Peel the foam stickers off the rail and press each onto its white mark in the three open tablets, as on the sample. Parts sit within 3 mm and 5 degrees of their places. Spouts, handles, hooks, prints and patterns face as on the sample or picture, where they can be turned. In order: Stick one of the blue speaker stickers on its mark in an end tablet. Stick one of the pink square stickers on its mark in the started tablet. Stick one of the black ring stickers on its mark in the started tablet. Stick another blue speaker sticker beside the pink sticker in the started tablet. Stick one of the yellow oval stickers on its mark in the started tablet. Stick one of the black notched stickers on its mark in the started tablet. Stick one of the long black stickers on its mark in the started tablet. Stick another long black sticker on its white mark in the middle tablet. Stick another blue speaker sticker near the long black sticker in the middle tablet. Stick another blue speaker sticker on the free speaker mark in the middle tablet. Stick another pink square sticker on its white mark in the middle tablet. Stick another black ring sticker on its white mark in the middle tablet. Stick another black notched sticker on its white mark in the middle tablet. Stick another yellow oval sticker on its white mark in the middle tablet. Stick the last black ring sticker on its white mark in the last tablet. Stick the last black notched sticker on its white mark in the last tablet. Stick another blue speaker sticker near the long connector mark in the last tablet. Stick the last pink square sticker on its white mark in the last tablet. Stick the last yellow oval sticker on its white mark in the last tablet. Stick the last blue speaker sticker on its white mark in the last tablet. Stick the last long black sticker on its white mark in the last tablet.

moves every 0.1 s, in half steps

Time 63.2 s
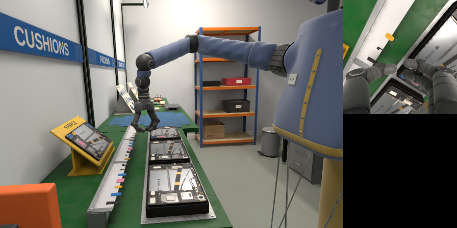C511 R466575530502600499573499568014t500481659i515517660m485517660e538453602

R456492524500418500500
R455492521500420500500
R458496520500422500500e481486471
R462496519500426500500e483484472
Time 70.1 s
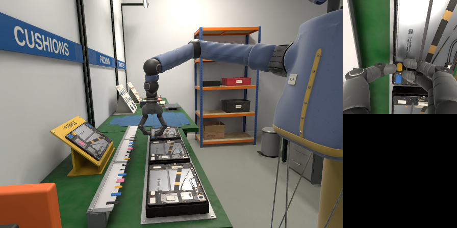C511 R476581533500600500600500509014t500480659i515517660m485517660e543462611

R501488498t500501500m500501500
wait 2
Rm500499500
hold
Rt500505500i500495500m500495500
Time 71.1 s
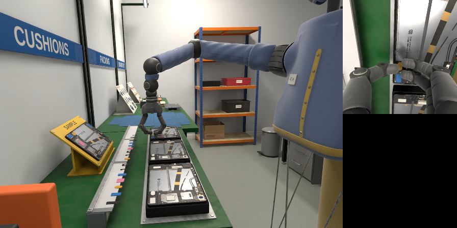C511 R476580533500600500600500509002t500487659i515512660m485512660e543461611

Rt500504500i500495500m500495500
Rt500500499i500499499m500499499
Rt500501499i500498499m500498499
R503498499t500501499
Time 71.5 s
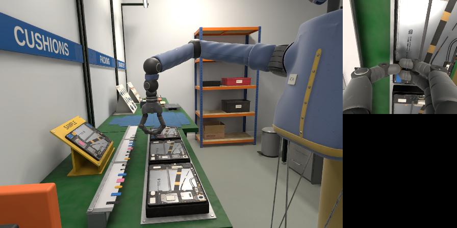C511 R476580533500600500600500509000t500490658i515508660m485508660e543461611

R503500499
R503504499
R503506499
R503510499
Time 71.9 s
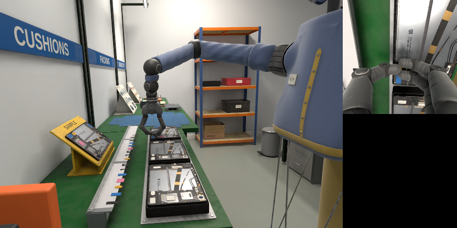C511 R476581533500600500600500509000t500491658i515507659m485507659e543462611

R503518499e495504496
R503520499e493508495
R503520499
hold
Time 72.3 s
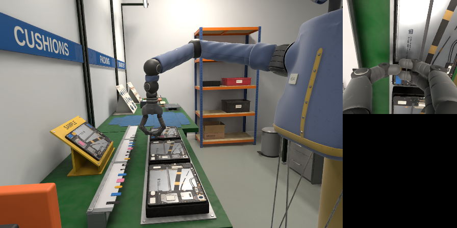C511 R476582533499600500600501509000t500491656i515507658m485507658e543462611

hold
R503500499
R501484498500498500500t500497502i500503502m500503502
R497474497500488500500t500494501i500507501m500507501
R491468494500476500500t500493501i500508501m500508501
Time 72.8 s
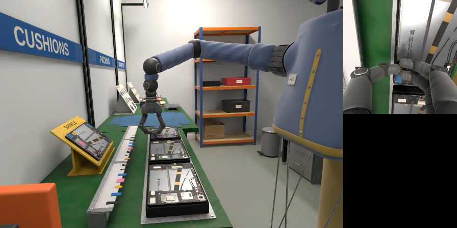C511 R475579533500600500599500513000t500488658i515510660m485510659e543461611

R480472492500454500500
R467480491500432500500e482480476
R461486491500420500500e478478470
R457488489500416500500e474480464
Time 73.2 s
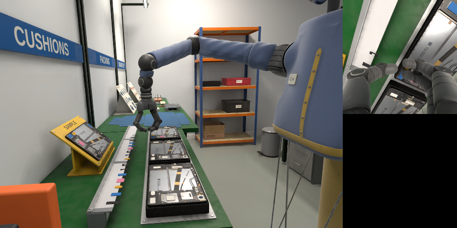C511 R468575531501600499582500557009t500483659i515515660m485515660e540456606

R457490489498414499500e475470460
R457492489498412499500e471470454
R457492489500414500500e471476454
R461498491500418500500
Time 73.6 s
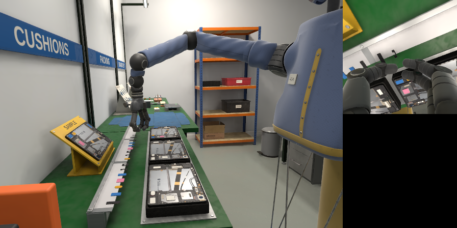C511 R458574529503600499529500596009t500483659i515515660m485515660e534449596

R467498491500432500500
R479498494502454501500
R491498496502476501500e490514494
R499498497499490502500e495518502
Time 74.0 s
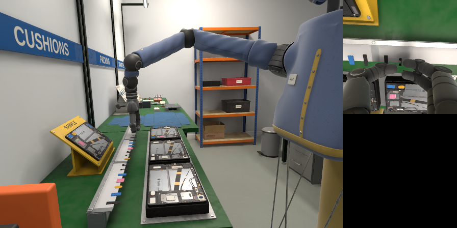C511 R453574528503600501492500600009t500483659i515515660m485515660e530448590

hold
hold
R501496496
R499500497
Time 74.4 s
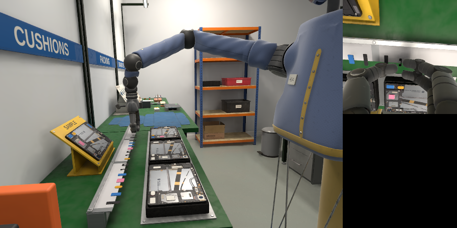C511 R453575528503600500490500600009t500483659i515515660m485515660e530448591

R499510497500502500500
R499516497
R499516497
R499510497502500501500
